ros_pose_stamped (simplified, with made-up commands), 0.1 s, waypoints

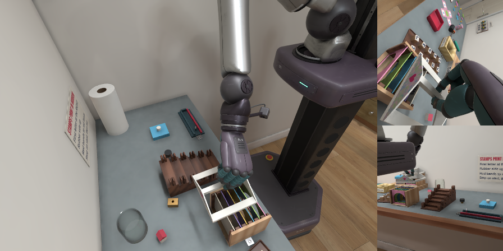R 465 252 173, 43 3 -90, -7 100 0, 1, tips 15 34 124, 17 56 126, 6 45 63, -10 43 56, -22 42 51. Base. Camera 593 496 628, -14 -72 -68, -96 26 -7
pose: {position: {x: 0.4648, y: 0.2521, z: 0.1727}, orientation: {x: -0.036, y: 0.975, z: 0.007, w: 0.219}}
gripper: {position: 0.0015}
thumb: {thumb_x: 0.0149, thumb_y: 0.0341, thumb_z: 0.1240}
index: {index_x: 0.0167, index_y: 0.0560, index_z: 0.1256}
middle: {middle_x: 0.0064, middle_y: 0.0452, middle_z: 0.0626}
ring: {ring_x: -0.0102, ring_y: 0.0426, ring_z: 0.0559}
little: {little_x: -0.0220, little_y: 0.0421, little_z: 0.0507}
base: {forward: 0.0000, left: 0.0000, turn_left: 0.000}

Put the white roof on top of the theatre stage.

pose: {position: {x: 0.4327, y: 0.2767, z: 0.1532}, orientation: {x: -0.050, y: 0.975, z: 0.009, w: 0.217}}
gripper: {position: 0.0000}
thumb: {thumb_x: 0.0166, thumb_y: 0.0445, thumb_z: 0.1205}
index: {index_x: 0.0180, index_y: 0.0466, index_z: 0.1219}
middle: {middle_x: 0.0063, middle_y: 0.0452, middle_z: 0.0624}
ring: {ring_x: -0.0097, ring_y: 0.0412, ring_z: 0.0573}
little: {little_x: -0.0212, little_y: 0.0409, little_z: 0.0520}
base: {forward: -0.0005, left: 0.0005, turn_left: 0.000}
